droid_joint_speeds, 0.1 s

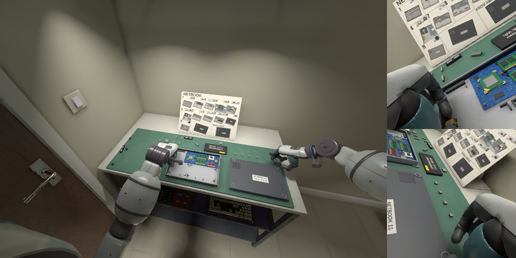R joints 66 60 -74 85 100 -43 -36, 692 -347 51, -5 6 -100, 66 75 1, 10, tips 24 37 133, 26 80 135, 9 54 93. L joints 12 13 -4 115 3 -73 14, 614 250 23, 11 2 -99, -99 -9 -11, 6, tips 24 -39 134, 26 -76 136, 9 -54 92. Torso joints 553. Base. Head 13 41. Camera 131 19 722, 74 17 -65, 22 -98 0

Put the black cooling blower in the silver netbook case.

[0.00, 0.00, 0.00, 0.00, 0.00, 0.00, 0.00, 0.92, 0.000, 0.000, 0.000, 0.000, 0.000, 0.000, 0.000, 0.000, 0.000, 0.03, 0.01, 0.01, 0.06, 0.02, -0.09, 0.00, 0.96, 0.000, 0.000, 0.000, 0.000, 0.000, 0.000, 0.000, 0.000, 0.000, 0.000, 0.000, 0.000, 0.00, 0.00, 0.00]
